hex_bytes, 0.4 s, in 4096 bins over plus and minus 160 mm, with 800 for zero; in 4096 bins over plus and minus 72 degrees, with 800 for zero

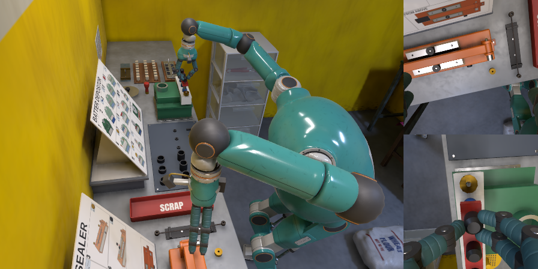R -33 660 1242, -4 100 1, -98 -4 -20, 10, tips 0 -14 145, 12 16 146, -12 12 147. L 34 561 392, 0 100 0, 8 0 100, 126, tips 0 75 145, 12 -74 147, -12 -74 147. Base. Camera 862, 4 63 78, 100 -7 0

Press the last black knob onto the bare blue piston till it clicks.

8007F9860800800800FF5800800800800800800800800800800800800800800800000800800800800800800800800800800800800
